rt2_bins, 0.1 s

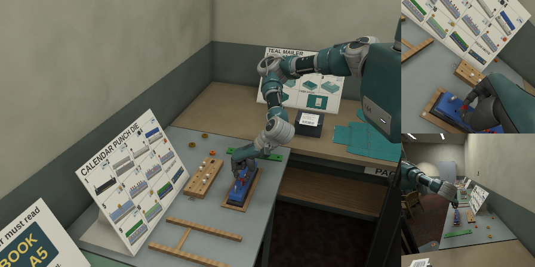R 420 -153 893, 1 1 -100, 88 -47 0, 1, tips 15 35 124, 16 56 125, 7 45 63, -10 43 56, -22 42 51. Base. Camera 676 831 1632, -10 -87 -49, -99 12 0

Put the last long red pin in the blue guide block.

0 129 127 128 128 128 128 255 128 128 128 128 128 128 128 128 128 128 128 128 128 128 128 128 128 128
